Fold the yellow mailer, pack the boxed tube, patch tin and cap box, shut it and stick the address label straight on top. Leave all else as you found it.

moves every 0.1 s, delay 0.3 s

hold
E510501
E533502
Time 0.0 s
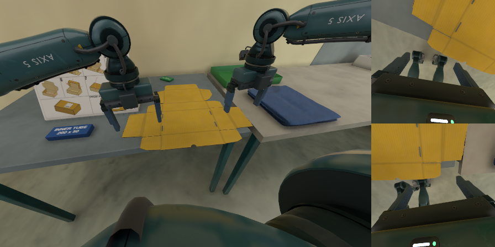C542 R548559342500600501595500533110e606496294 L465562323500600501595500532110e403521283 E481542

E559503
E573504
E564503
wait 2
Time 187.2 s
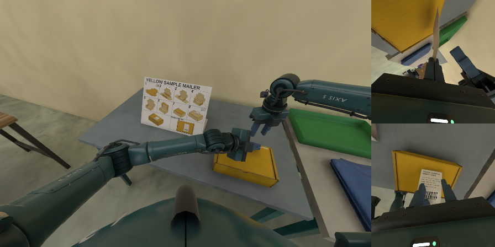C543 R576597342500600500599500513040e621531283 L571599327590540519520426564000e449580303 E500543

R499537500 L497521491
R499547500500501500500 L498519493
R499546499 L498517494
R499537499 L498515494
R500525500 L498514495
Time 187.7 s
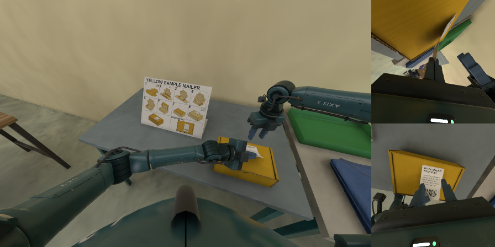C543 R576605342500600500599500513040e620534284 L571610324590540518520426564000e448585299 E500543

R500517500e497502504 L499509497
R500513500e498503502 L499503499500500500516
R500507500e500502500 L499500500
L499495499
R501505500 L494494484
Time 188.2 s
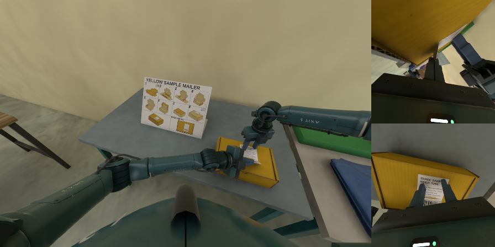C543 R576622342500600500599500512040e618540287 L570617321590539518520425563000e448589296 E500543

R500504498 L487495470500500501509
R498497491 L474492473
R495490482 L463484486500500500509
R494491479 L457479495
R493499480 L458476498500500500508
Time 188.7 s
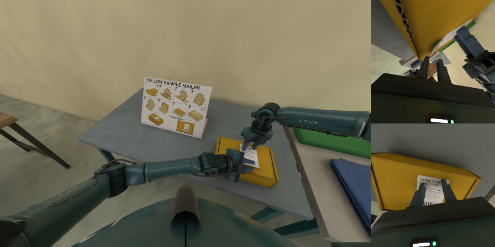C543 R576622342500600501599500512040e618540287 L567616315590540518521425563025e444593292 E500543

R496509487 L461472504e460479509
R499513495 L462470508500501500508e461473511
R500509500 L462469509e462471509
R500503499 L465471508e466473506
R497496491 L479481506e479482504
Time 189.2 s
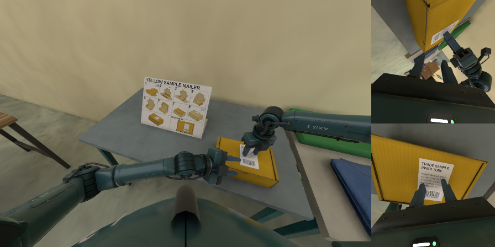C543 R573621333500600500599500512040e621539283 L547605311590540519520425563042e424591291 E500543

R495489482 L493493503e492493502
R494491479 Le499499501
R494500480
R496509488
R498512496
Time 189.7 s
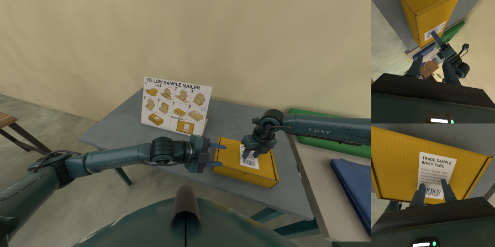C543 R572621329500600500599500512040e622539281 L533593314590541518521426564050e410580294 E500543

R500509499
R500500500
R502484499
R505464497500500500507
R512454492500500500500
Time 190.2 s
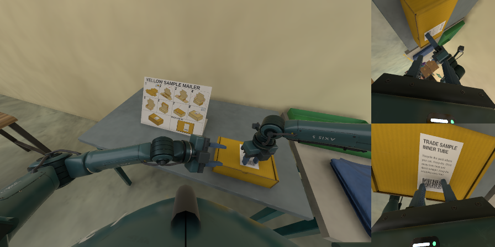C543 R570623324500600500599500512040e623540280 L533593314590540518521426563050e410580294 E500543

R518456488500500500512e513486473
R522459486
R523459486499500500507
R523459485
R522461486
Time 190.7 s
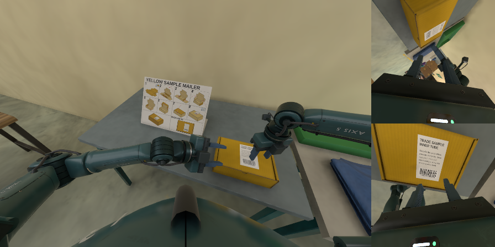C543 R576605320500600501599500512053e629534268 L533594314590540518521426564050e410580294 E500543

R514476491
R505491497
hold
hold
hold
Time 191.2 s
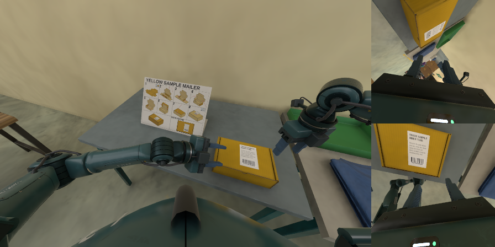C543 R585588314500600500599500512060e633533257 L533594314590541518521426563050e410580294 E500543

hold
hold
hold
hold
hold
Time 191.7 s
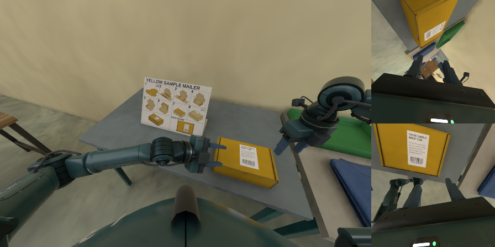C543 R585588314500600500599500512060e633533257 L533594314590541518521426564050e410580294 E500543

hold
hold
hold
hold
hold
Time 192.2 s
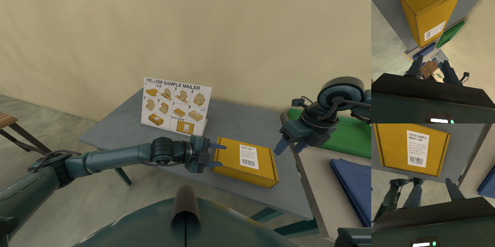C543 R585588314500600500599500512060e633533257 L533594314590541518521426564050e410580294 E500543

done
